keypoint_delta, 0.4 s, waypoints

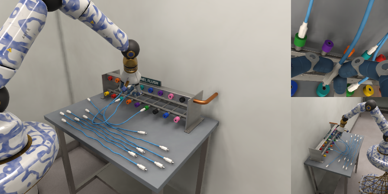R -71 375 889, -4 91 41, -72 -31 62, 7, tips 0 -18 132, 5 4 132, -9 6 130. Base. Camera 511, 0 41 91, 100 0 0

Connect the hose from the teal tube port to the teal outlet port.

R514517541497497508506501499t500506497i495495496m504496497 B500500500
